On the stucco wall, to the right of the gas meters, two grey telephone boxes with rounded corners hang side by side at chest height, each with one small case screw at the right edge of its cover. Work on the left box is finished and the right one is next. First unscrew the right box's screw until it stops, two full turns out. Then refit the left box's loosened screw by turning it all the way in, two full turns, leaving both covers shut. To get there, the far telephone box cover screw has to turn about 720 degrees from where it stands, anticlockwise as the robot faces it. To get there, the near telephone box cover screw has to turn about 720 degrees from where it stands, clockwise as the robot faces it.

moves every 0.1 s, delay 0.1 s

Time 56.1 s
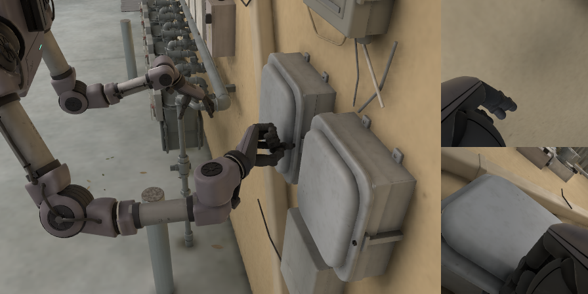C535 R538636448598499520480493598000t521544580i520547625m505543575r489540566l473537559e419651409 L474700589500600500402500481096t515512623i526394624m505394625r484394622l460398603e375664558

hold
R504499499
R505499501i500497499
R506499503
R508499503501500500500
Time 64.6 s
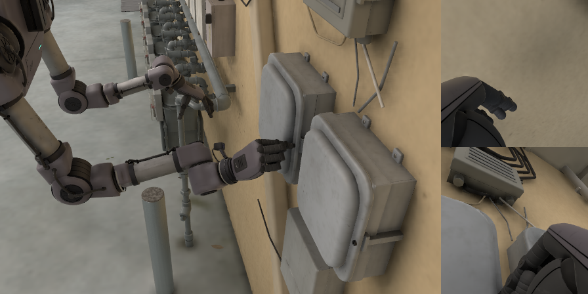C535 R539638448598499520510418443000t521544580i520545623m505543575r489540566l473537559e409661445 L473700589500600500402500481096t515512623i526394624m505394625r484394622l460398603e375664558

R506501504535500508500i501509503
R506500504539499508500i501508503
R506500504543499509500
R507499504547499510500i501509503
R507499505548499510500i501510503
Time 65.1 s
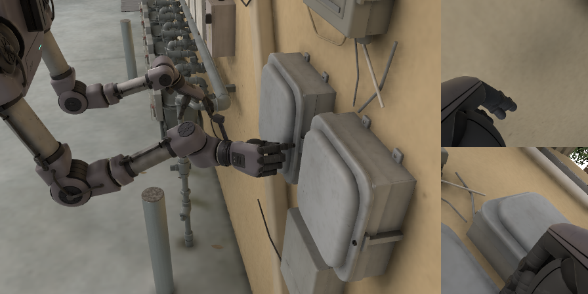C535 R538639449598500519518476405000t521544580i520545624m505543575r489540566l473537559e409662444 L473700589500600500402500481096t515512623i526394624m505394625r484394622l460398603e375664558

R506499505544499508500
R507498504534499506500i501511504
R506498503520502505500
R506498504508505504500i501511504
R505499504496510502500i501510503
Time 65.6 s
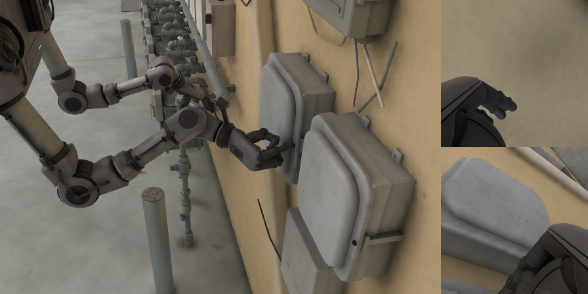C535 R538639450599501516515533407000t521544580i520546624m505543575r489540566l473537559e415660441 L473700589500600500402500481096t515512623i526394624m505394625r484394622l460398603e375664558

R505500503485513501500i501510503
R504500503481515501500
R503500504484515501500
R502499503490513501500
R500499502496509500500
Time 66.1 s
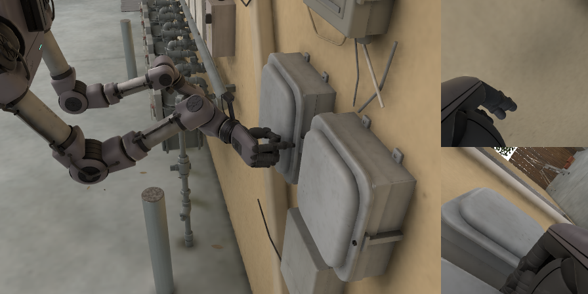C535 R538639451600503492492509401000t521544580i521549625m505543575r489540566l473537559e416657459 L474700589500600500402500481096t515512623i526394624m505394625r484394622l460398603e375664558

R498499500499505500500
R495500498
R484500495500499500500
R472501493500496500500i500495499
R464501492501494500500i499493498
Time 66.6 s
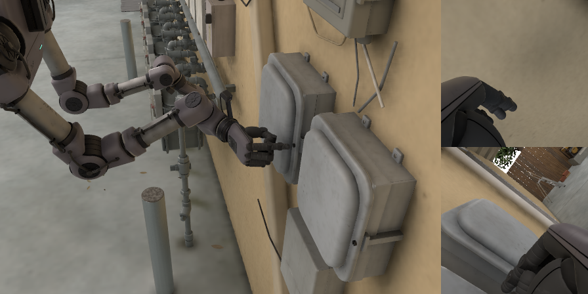C535 R533638450599502487487507401000t521544580i521555627m505543575r489540566l473537559e414657463 L474700589500600500402500481096t515512623i526394624m505394625r484394622l460398603e375664558

R463500491500494499500i499493498
R464499491500494499500
R464500492500494499500
R474500494500495499500
R488500497
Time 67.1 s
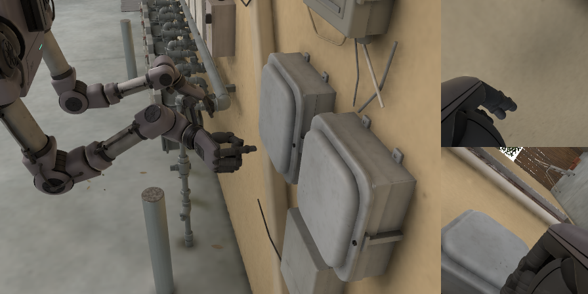C535 R514639446600502498498507400000t521544580i520547625m505543575r489540566l473537559e393664456 L474700589500600500402500481096t515512623i526394624m505394625r484394622l460398603e375664558

hold
hold
hold
hold
hold
R501501499
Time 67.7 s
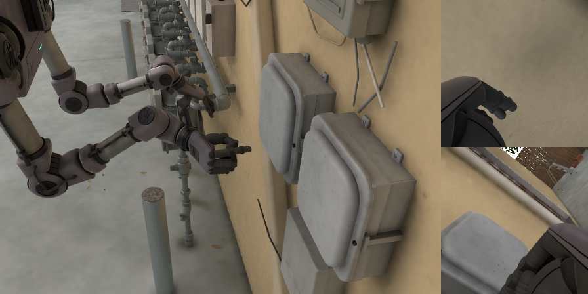C535 R513638445600502499499507400000t521544580i520547625m505543575r489540566l473537559e390665455 L474700589500600500402500481096t515512623i526394624m505394625r484394622l460398603e375664558

hold
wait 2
Ri500501501
Rt500500510i501512503m500500506r500499502
Rt498488533i502528505m500504524r501497516l501498508
Rt495462542i504547502m500528544r499517544l500504532
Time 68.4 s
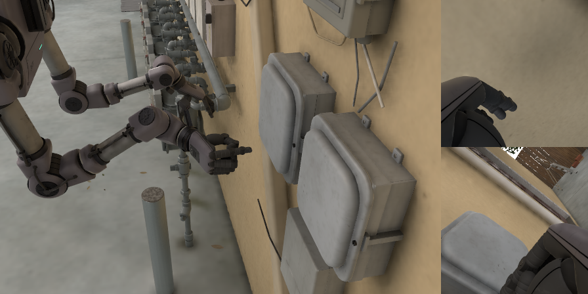C535 R513639445600502499499507400000t521544583i521549625m505543576r489540567l473537559e390665454 L474700589500600500402500481096t515512623i526394624m505394625r484394622l460398603e375664558

Rt495450530i504544498m500552541r497550552l494532547
Rt497459510m500551523r495564534l487565532
Rt499478499i501514496r496549509l489555511
Rt500491498m500515499
Rt500495499m500509499r499508499l498510496
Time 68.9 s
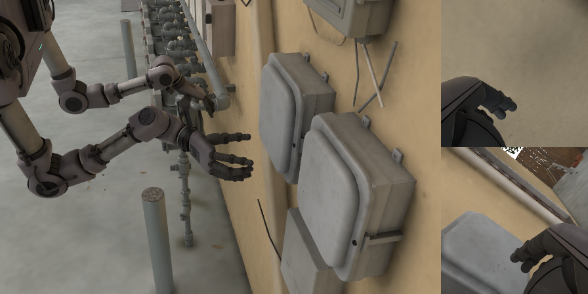C535 R513639445600502499499507400092t515492624i525600626m505598626r485599623l462592608e390665454 L474700589500600500402500481096t515512623i526394624m505394625r484394622l460398603e375664558

Rm500506500
hold
hold
hold
hold
